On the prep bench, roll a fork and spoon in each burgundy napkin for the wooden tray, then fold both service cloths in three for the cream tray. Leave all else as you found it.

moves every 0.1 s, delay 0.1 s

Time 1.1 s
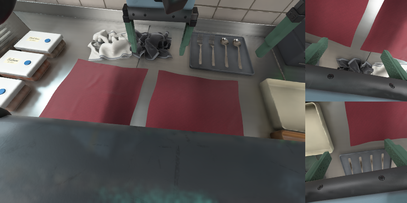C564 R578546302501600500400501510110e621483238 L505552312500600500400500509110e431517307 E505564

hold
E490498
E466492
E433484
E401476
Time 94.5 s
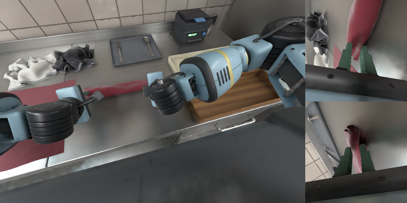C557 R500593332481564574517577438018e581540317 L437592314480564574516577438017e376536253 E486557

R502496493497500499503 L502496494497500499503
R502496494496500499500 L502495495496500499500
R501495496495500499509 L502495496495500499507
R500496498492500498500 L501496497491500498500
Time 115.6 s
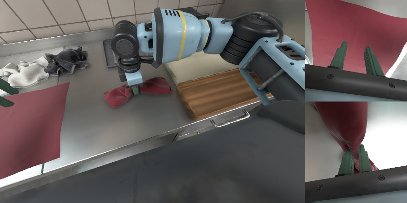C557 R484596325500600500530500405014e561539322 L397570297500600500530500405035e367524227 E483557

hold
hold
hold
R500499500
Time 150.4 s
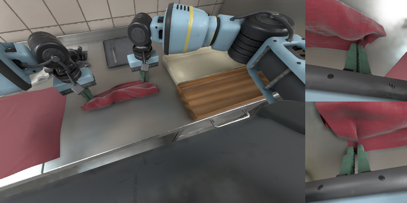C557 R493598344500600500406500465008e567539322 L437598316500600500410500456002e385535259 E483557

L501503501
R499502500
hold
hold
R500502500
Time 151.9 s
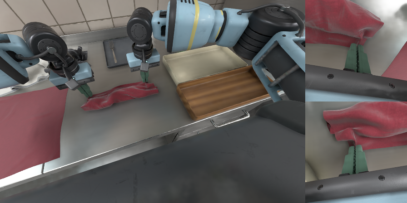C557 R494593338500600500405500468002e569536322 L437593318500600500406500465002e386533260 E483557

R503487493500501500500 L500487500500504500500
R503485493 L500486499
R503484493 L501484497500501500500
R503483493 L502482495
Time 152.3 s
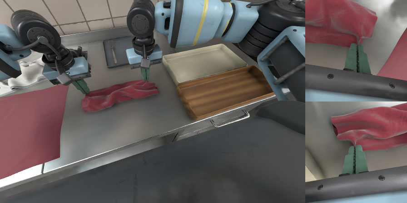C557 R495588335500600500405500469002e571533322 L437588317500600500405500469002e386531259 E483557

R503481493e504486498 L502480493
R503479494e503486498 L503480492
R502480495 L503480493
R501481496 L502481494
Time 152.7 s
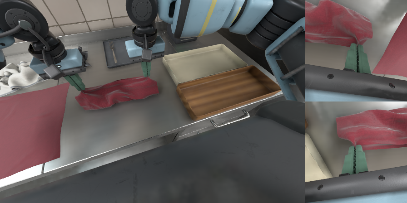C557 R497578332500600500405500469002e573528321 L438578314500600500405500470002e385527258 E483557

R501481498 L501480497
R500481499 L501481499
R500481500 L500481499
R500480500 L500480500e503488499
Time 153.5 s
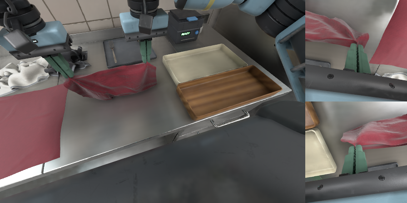C557 R497561331500600500405500469002e572520319 L439561313500600500405500469002e387518257 E483557

R500492500 L500492500
R500495499 L500496499
R501499496 L501499496
R502502493 L502501493
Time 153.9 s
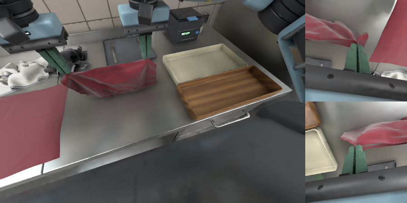C557 R497558331500600500405500469002e571518319 L439558312500600500405500470002e387516256 E483557

R504503489e506498499 L503503489
R505504486e507498499 L505504486
R506505484e508499499 L506505484
R506507483 L505506484
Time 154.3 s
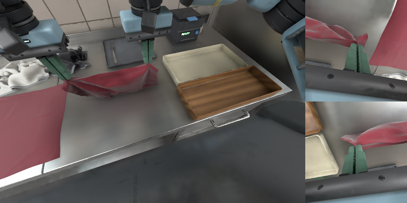C557 R499559326500600500405500469002e574518319 L441560307500600501405500470002e385517255 E483557

R506507484 L505507484
R505507485 L505507484
R505508485 L505508485
R504507487 L504507487
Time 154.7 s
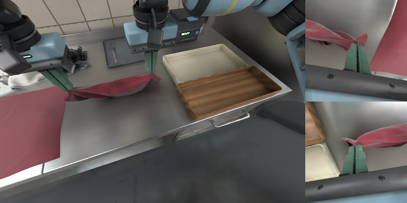C557 R501562319500600500405500469002e577519318 L443562301500600500405500470002e383518252 E483557

R502504493 L503504493
L501501498
hold
R500500500
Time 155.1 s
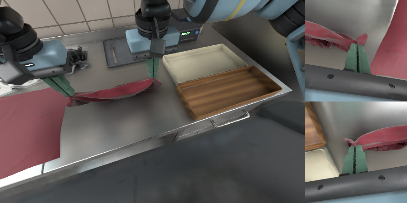C557 R502564316500600500405500469002e578519319 L444564297500600500405500470002e382518251 E483557

hold
hold
hold
hold
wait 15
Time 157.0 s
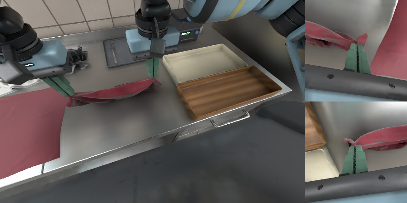C557 R502564316500600500405500469002e578519319 L444564297500600500405500470002e382518251 E483557

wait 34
R499499504501501500500 L498499504501500501500
R497498509502501501500 L497499509502500501500
R496498512503500501500 L496498512503500501500
R496497513504500501500 L496497513504500501500
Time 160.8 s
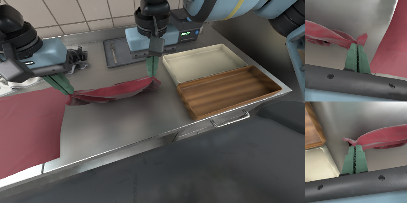C557 R501564318499600501405500470002e578519319 L443564299499600502405500469002e382518252 E483557

R495497514504500501500 L496496514504500501500
R495496515504500502500 L495496514504500501500e502497501
R495496516504500502500 L495497515504500502500e503494501
R494496516505500501500 L495496516505500502500
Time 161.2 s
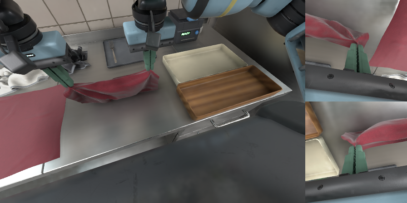C557 R499562324498600507405500470002e577519319 L441562305498600507405500469002e383518252 E483557

R494496516505500501500 L495495517505500501500
R494495516505500502500 L494494517505500501500
R494494516505500502500 L495494516505501502500
R495494516506500502500 L495494516506500502500
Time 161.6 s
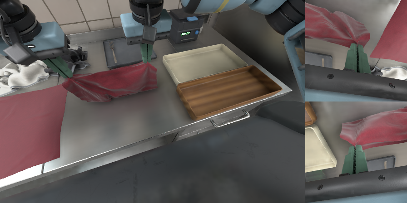C557 R497560331495599514405500470002e575518319 L439560313496599514405500469002e384516253 E483557

R495494515506500502500e500493498 L495494515506500502500
R495493515505500502500e499493498 L495493515506500502500
R495492514505500502500e498496499 L495493514505500502500
R496493513505500502500 L495493513505500501500
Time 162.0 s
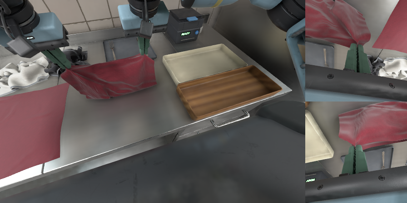C557 R495557338493597522405500470002e574516318 L437557320493597523405500470002e385515254 E483557

R496492513505500501500 L496492513505500501500
R495492512505500501500 L496492512505500502500
R495492511505500502500 L496492511505500502500
R497491512505500502500 L497492511504500501500
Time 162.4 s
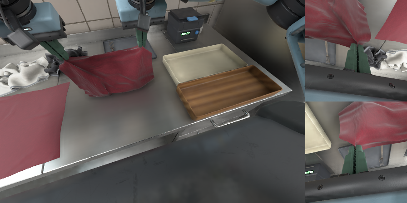C557 R493555343491595529405500470002e573515318 L435555325491595529405500470002e386515255 E483557

R497491511505500501500 L497491511504500501500
R497491510504500501500 L497491510505500502500
R497491509504500502500 L497491509505500502500
R497491509504500502500 L497491509504500501500
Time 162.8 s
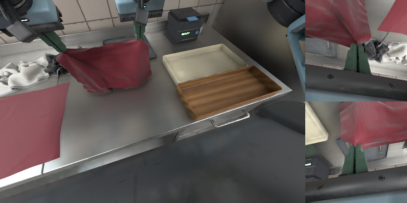C557 R491550349489593536405500470002e572514317 L433550330488592536405500470002e387513255 E483557

R497492508504500501500 L497491508504500501500
R497492507504500501500 L497492507504500501500
R498492506504500501500 L498492506503500501500
R498492505503500501500 L499492505503500501500
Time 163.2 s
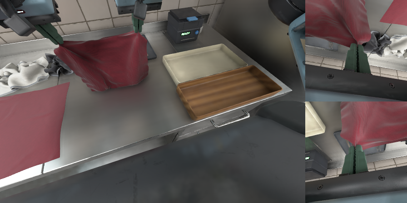C557 R490547352487590541405500470002e572513317 L432547334487590542405500470002e388512255 E483557

R499492505503500501500 L499492505503500501500
R499493504503500501500 L498493504503500501500
R499494503503500501500 L499494503503500501500
R499495503502500501500 L499495502
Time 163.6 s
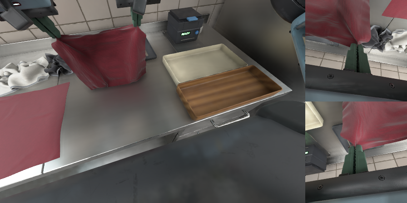C557 R490543355485588546405500469002e571511317 L431543336485588546405500470002e388511255 E483557

L500496502501500500500
L500499501
R500500500 L500500500
hold
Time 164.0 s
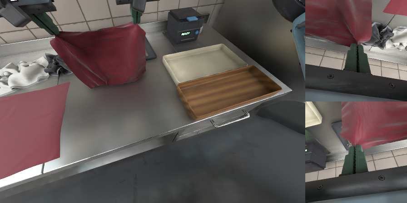C557 R489542355485587547405500469002e572511317 L431542337485587548405500470002e388511255 E483557

hold
hold
hold
hold
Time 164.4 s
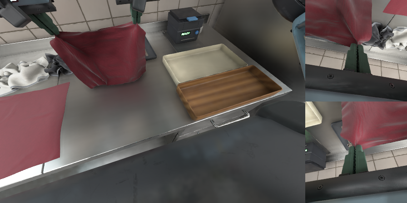C557 R489542355485587547405500469002e572511317 L431542337485587548405500470002e388511255 E483557

hold
hold
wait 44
R500497500 L500497500
R500494500 L500495500
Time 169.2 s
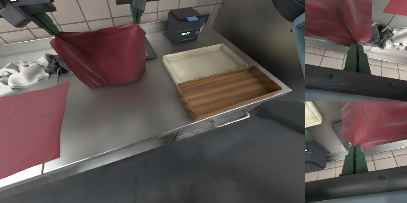C557 R489542355485587547405500469002e572511317 L431542337485587548405500470002e388511255 E483557

R500493499 L500493500
R500493500 L500492500
R500491500 L500491500
R500490500e499492497 L500491500
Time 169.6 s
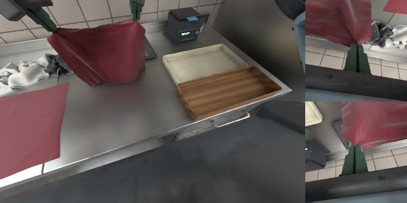C557 R489539355485587547405500469002e571510316 L431539337485587548405500470002e389510255 E483557

R500490500 L500490499
R500490500 L500490499
R500490500 L500490500
R500489500 L500489500
